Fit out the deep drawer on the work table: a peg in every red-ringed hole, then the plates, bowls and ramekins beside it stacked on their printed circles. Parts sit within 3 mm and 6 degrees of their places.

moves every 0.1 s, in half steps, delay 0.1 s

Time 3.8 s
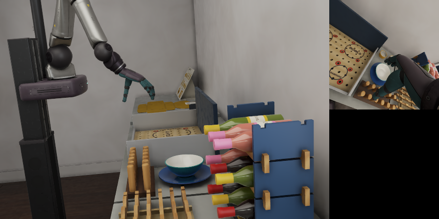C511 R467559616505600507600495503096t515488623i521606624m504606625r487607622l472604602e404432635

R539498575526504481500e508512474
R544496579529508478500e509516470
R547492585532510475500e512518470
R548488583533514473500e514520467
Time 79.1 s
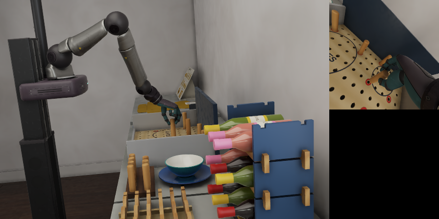C511 R500606681509600502597490522018t515530624i524563625m506563625r490542556l478541551e450484627

hold
hold
hold
hold
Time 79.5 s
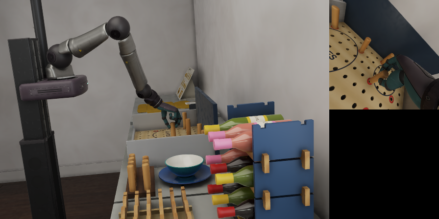C511 R500608681510600502597490522018t515530624i524563625m506563625r490542556l478541551e450485627

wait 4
R499498499
hold
hold
R499500499
R499502499
R499506499
R499510499
R499512499
R499512501
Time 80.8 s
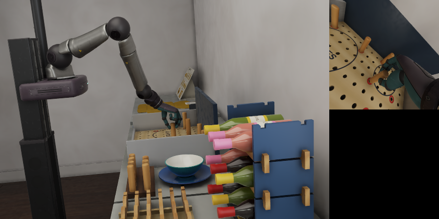C511 R500609681510600502597490522018t515530624i524563625m506563625r490542556l478541551e451487627

R499508501
R497506500
hold
R496506499
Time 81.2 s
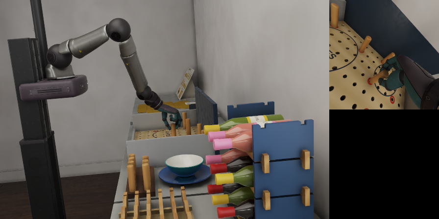C511 R500610681510599502597490522018t515530624i524563625m506563625r490542556l478541551e451487627

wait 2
R497500500
R497494500
R497490500
R497488500
hold
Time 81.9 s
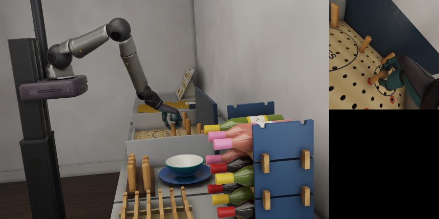C511 R500610681510600502597490522018t515530624i524563625m506563625r490542556l478541551e451486627

hold
hold
R499498499
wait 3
R497500500
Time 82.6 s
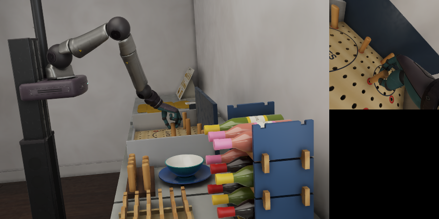C511 R500609681510600502597490522018t515530624i524563625m506563625r490542556l478541551e450486627

R496502502
R496504502
R497504500
R497506500
R499510499
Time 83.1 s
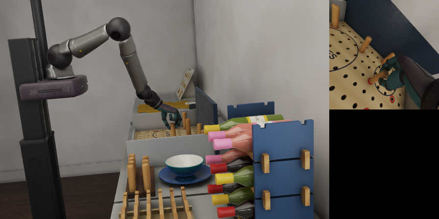C511 R500610681510600502597490522018t515530624i524563625m506563625r490542556l478541551e451487627

hold
R497506500
hold
R497502500
hold
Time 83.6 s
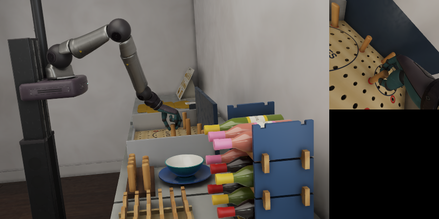C511 R500611681510600502597490522019t515529624i524563625m506563625r490542556l478541551e451488627

hold
Rt500507498i499497499m500497499
R499500499t500501500i500500501m500499500
R497498500t500498500i500502500m500502500
R497494500t500497500i500503500m500504500
R497480500
R497462500t500498500
R497446500i500502500m500501500r500499502l501498502
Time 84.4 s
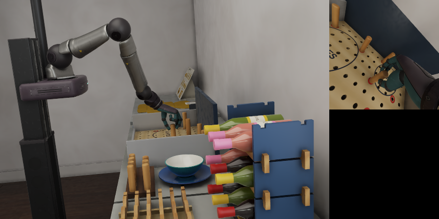C511 R500609681510600502597490522025t515527624i524566625m506567625r490542556l478541551e451485628

R497442500m500501500r500499506l500498505
R497456500r500500505l501498505
Rr500499503l500499503
Rr500500502l500500502
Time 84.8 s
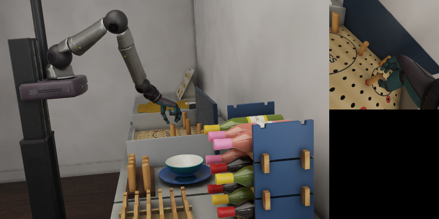C511 R499601681510600502597490522027t515526624i524568625m506568625r490541562l479539556e448478629

Rr500500502l500500502
Rr500500502
Rr500500502l501500502
Rt500504500i500495500m500495500r500499503
R499498499500500503500
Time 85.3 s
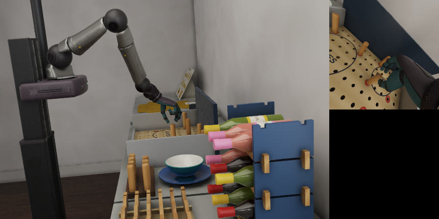C511 R499601681510600502597490522025t515527624i524567625m506567625r490540565l479539559e448477629

R499500499500500506500t500504500i500495500m500495500r500500501l500500501
R500500500499500507500t500504500i500495500m500495500
R500502500499500507500i500495500m500495500e503494511
R500502500499500507500t500503500i500495500m500495500
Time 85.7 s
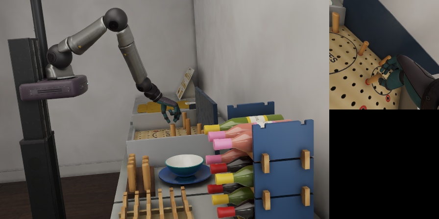C511 R499601681506600501597494522013t515532624i524560625m506560625r490540566l479539560e448476631

R500502497t500503500i500495500m500495500
R497504497499500504500t500504500i500495500m500495500
R497508497499500504500t500504500i500494500m500495500
R499512499t500504500i500495500m500495500
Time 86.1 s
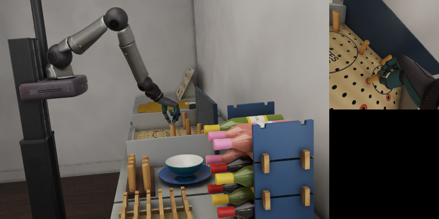C511 R499602681503600501597497522002t515536624i524553626m506553625r490540566l479539560e449476632

R500518500t500504500
R501524499t500504500
R501532499t500504500
R500542497t500505500i500501500
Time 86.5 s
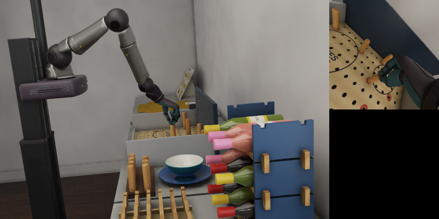C511 R500605681503600501597497522000t515539625i524549625m506550625r490540566l479539560e450478632

R499540499t500504498i499499499m500499499r500500499l500500499
R496534499t500507497i499497499m500497499r500500498l500500498
Rt501508497m500497499r500500497l500500497
Ri500499500r500500497
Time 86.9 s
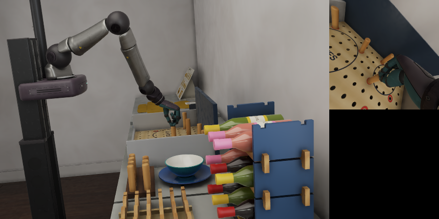C511 R501606681504600501597496522000t514538624i522545624m506547624r490540563l479539557e451480632

Rl501501498
Rr500501498
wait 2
R493498496t501506498i501502501m500501500
R493470493t501498500i502511503m501510502r499500502l500500501
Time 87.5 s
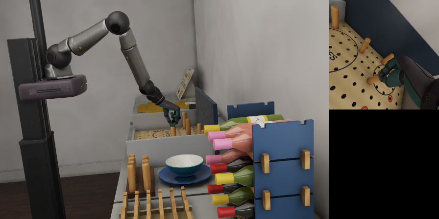C511 R501606681503600501597497522000t514538624i522545624m506547624r491541561l479540556e451479633

R485460475500506500500t501487500i503519502m501518502l500499503
R474458451500512497500t500483501i500521501m500517501r500500503e468462464
R458470422500520497500t500486500m499515500r500500502l500499502e460474440
R449482400500524497500i499509500r500500502l500500502
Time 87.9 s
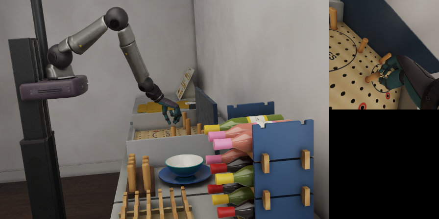C511 R498601677503600500598497518024t515526625i524565626m507565625r490541564l479539558e446474629

R443490386500526497500l500500501
R439494377500528497500i500502499r500499501
R436496375500530497500e435496412
R435498373500532497500
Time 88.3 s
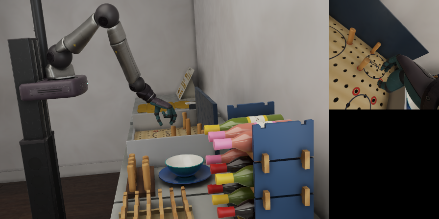C511 R490599658505600500600495504034t515522624i524571625m506571625r490540566l479539560e437472615

R436498372500532497500
R435500371500532497500
R435500368500532497500
R433500369500532497500e411500431
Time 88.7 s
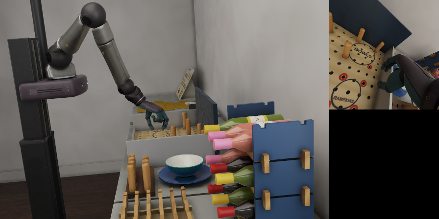C511 R480599637506600499599494486035t515522624i524572625m506571625r490540566l479539560e425472602

R432502368498532496500
R432502368498532496500
R433504366498532496500
R435508368497532497500
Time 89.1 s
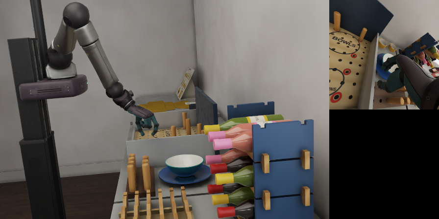C511 R470600616508600498594491468035t515522624i524572625m506571625r490540566l479539560e410472592

R435512371497532497500e418510462
R437518378499530499500e421518464
R449526400499524499500
R461532425499518499500
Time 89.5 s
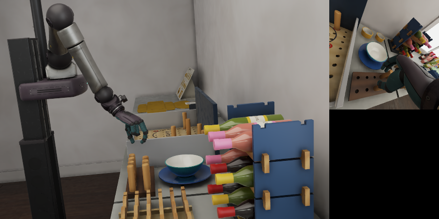C511 R460602595509599495587490453035t515522624i524572625m506571625r490540566l479539560e398474586

R476526458
hold
hold
hold
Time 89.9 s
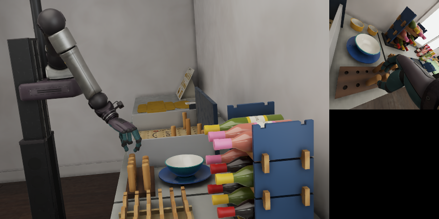C511 R456606587509599494585489448035t515522624i524572625m506571625r490540566l479539560e395477584

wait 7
R500498503
hold
hold
hold
R499520504500502500500
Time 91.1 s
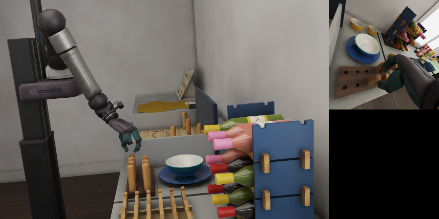C511 R456606587509599494584489448035t515522624i524572625m506571625r490540566l479539560e395477584

R499538504500504500500
R499550504
R499550504
R497536503
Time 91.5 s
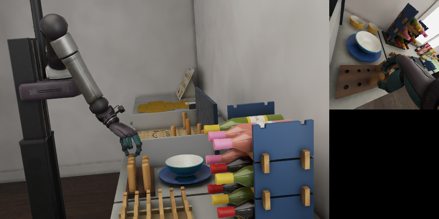C511 R456612587509599494584489446035t515522624i524572625m506571625r490540566l479539560e397484582

hold
R499506501
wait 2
Rt500505500i500496500m500495500
R499500501
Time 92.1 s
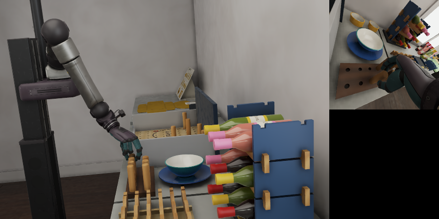C511 R456615588509599494584489446033t515523624i524571625m506571625r490540566l479539560e398486582

R499502501t500505500i500496500m500495500
Rt500504500i500496500m500495500
R499502501t500504500i500496500m500495500
R499502501t500504500i500496500m500495500
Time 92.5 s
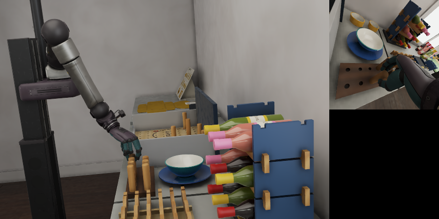C511 R456615588509599494584489446022t515528624i524566625m506565625r490540566l479539560e398487582

Rt500499500i500496500m500499500
R499498501i500496500
R499494501t500504499i499500500m500497499
R499486501t501511497i499499499m500495498r500501498l500500498
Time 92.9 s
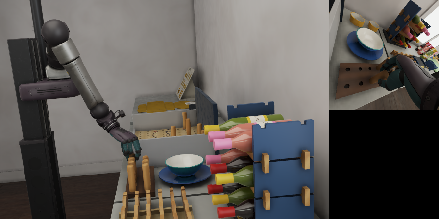C511 R456615587509599494584489446021t515527625i524562625m506563626r490540566l479539560e398487582

R499474501t501513497i499498499m500494498r500500497l501500497
R499460501i500496499r500500497e488462507
R500434503t500510498r500500497l501501497
R502412507r500500497
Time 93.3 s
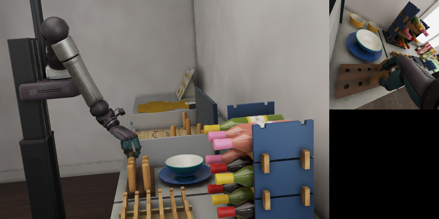C511 R456610588509599494584489446018t515530624i524563625m507563626r490540562l479539556e397481583

R508388515500496500500m499493497r500500497l500500498
R517376529500492500500t500511497r500500497l500500498
R533378550501486501500l500500498
R549390568501480501500i499496499r500501497l500501498
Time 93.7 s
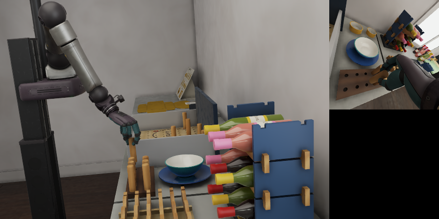C511 R458594590509599494585489448018t515530624i524563625m506562625r490540559l479540554e396462592

R562410586500474500500l500501498e524420571
R573430598500470500500t501512497i499495499
R580452608500468500500i499495498r500501499l500501499
R584470612500466500500
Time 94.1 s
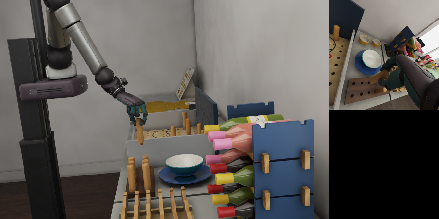C511 R470579606509599496592490463018t515530624i523563625m506562625r490541557l478541552e401451604

R587484615500466500500r499501499
R586494616500466500500
R586504613500466500500
R584516615501466499500
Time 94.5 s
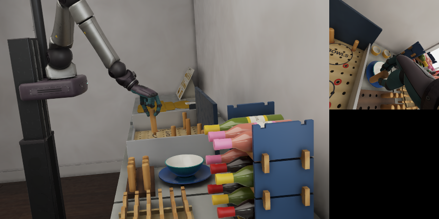C511 R482577622510599497597490479018t515530624i523563625m506562625r490542556l478542551e414451611

R583530611501466499500e581546521
R578546606501468499500e585560517
R567572590500472500500t500513496m500493497r500501499e588582506
R553594572500478500500i499494499e583600496
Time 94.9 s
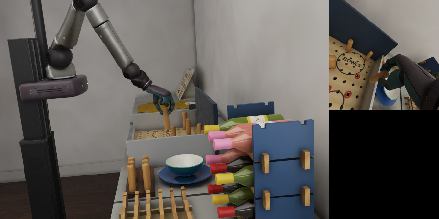C511 R496583640510600500599490497018t515530624i523563625m506562625r490542556l478542551e427459615

R531610546500486500500e570612484
R515610525r500501500e554612477
R505596510
R499578501
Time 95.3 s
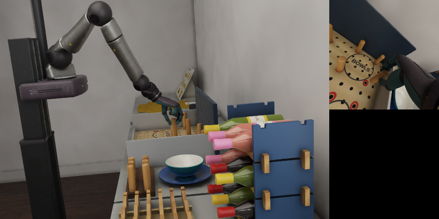C511 R502602647509600500599491505018t515530624i523563625m506562625r490543556l478542551e437476612

R497550500
hold
hold
hold
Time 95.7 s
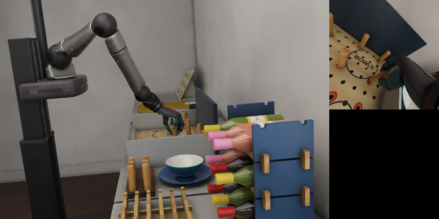C511 R502608647510600500599490505018t515530624i523563625m506562625r490543556l478542551e439483611

hold
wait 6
R499498499t499513496
hold
hold
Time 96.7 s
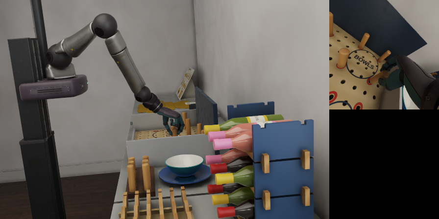C511 R502608647510600500599490505018t515530624i523563625m506562625r490543556l478542551e439483611

R499500501
R497502503
R497508503
R497510503
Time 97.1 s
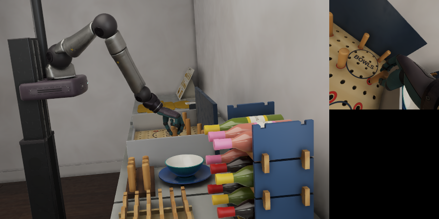C511 R502608647510600500599490505018t514530624i523562625m506563625r490543556l478542551e439483611

R499512501
R499512501
R497510500
R497508500
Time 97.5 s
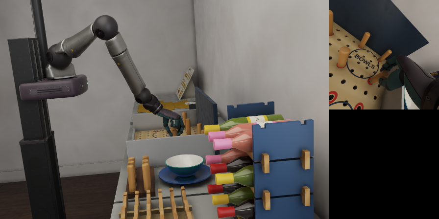C511 R502610648510600500599490505018t514530624i523563625m506563625r490543556l478542551e440485610

hold
hold
hold
R496500502
R496494502
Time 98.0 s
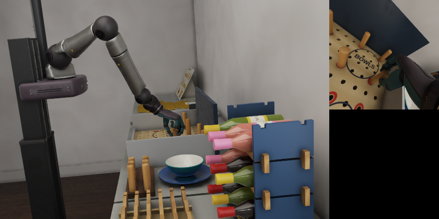C511 R502610648510600500599490505018t514530624i523563625m506563625r490543556l478542551e440485611

R496490502
R497488500t502513497
R497490500
hold
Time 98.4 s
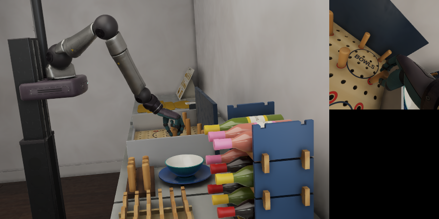C511 R502609648510600500599490505018t515530624i523563625m506563625r490543556l478542551e440484611

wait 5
R496500502
R496502502
hold
R497504503
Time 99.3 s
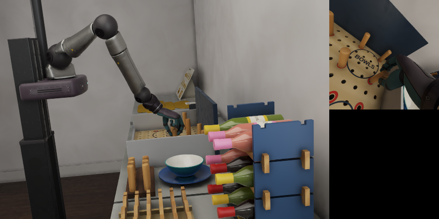C511 R501609648510600500599490505018t515530624i523563625m506563625r490543556l478542551e440484611

R499508501
R499510501
R497508500
R497506500
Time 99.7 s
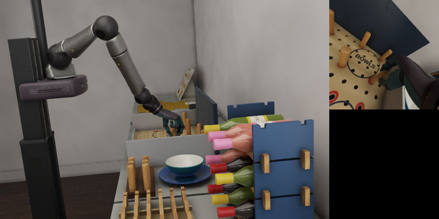C511 R501611648510600500599490505018t515530624i523563625m506563625r490543556l478542551e440485611

hold
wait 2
Rt500507498i500497499m500497499
R497500500t500501500i500500501m500500501
Rt500498500i500502500m500502500
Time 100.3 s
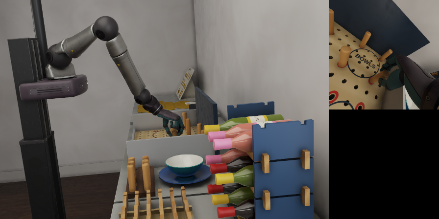C511 R501611648510600500599490505020t515529624i524564626m506564626r490543556l478542551e440485611

R497494500t500496500i500504500m500504500
R497480500
R497460500
R497446500i500501500m500501500r500500503l500499503
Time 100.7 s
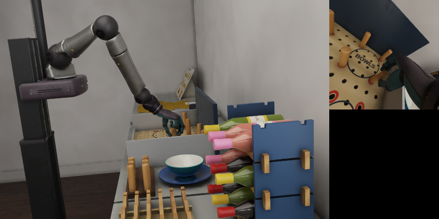C511 R501607648510600500599490505026t515526624i524567626m506567625r490543556l478542551e440483611

R497442500i500501500m500501500r500500504e482448508
R497456500r500498507l501498506
Rr500498504
Rr500500503l500500503
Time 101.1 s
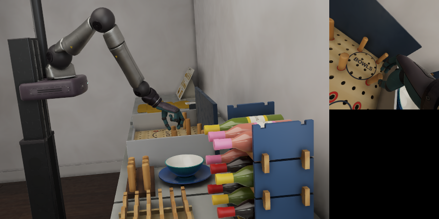C511 R501601648510600500599490505027t514526624i524568626m506568625r490541562l479539557e437476612

Rr500500502l500500502
Rr500500502
hold
Rt501505500i500494500m500495500r500499502l501500501
R499500501499500504500
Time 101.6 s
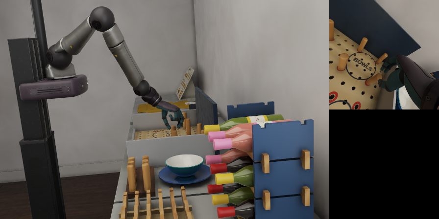C511 R501601648510600500599490505026t515526624i524567626m506567626r490541565l478539559e437476612

R499500501499500507500i500494500m500495500
R499502501500500508500t500504500i500494500m500495500
R500502500500500508500i500494500m500495500
R499504499500500508500t500504500i500494500m500495500
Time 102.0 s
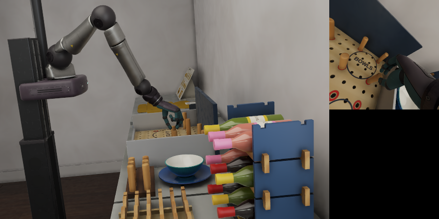C511 R501601648505600500600494505012t515532624i524559626m506560626r490541566l479539559e438474615

R499508499t500504500i500493500m500494500
R497516500t500504500i500493500m500494500
R500522500t500504500m500494499
R503526497t500504500
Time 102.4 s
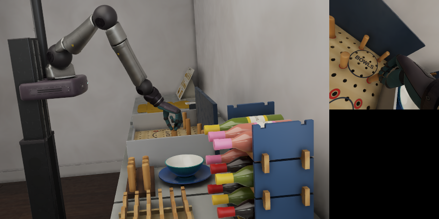C511 R501603648503600500600497505000t515537624i524551626m506551624r490541566l479539559e440475616

R503530497t500504500m501499501
R500540497t500501499i500498499m501503501
R499540499t500505498i499495498m500501500r500500499l500500499
R497532500t500506498m499500500r500500497l500500498
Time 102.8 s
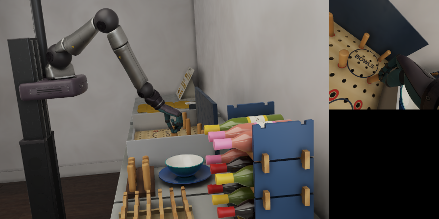C511 R502606647504600500600496505000t515538624i525551626m506550623r490541566l479539559e441478616

Rl500500497
Rr500500497
Rm501500500r500501498l500501498
hold
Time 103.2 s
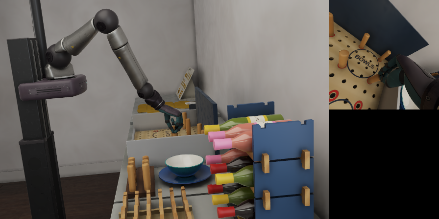C511 R502606648504600500600496505000t514539624i525551626m506549623r490541562l478540556e441478616

hold
R496498499t501504499i498496499m500502501
R494468495t501495500i500505500m500510502r500499501l500499501
R486458476500504500500t501486501i501514500m500513501r500500502l501499503
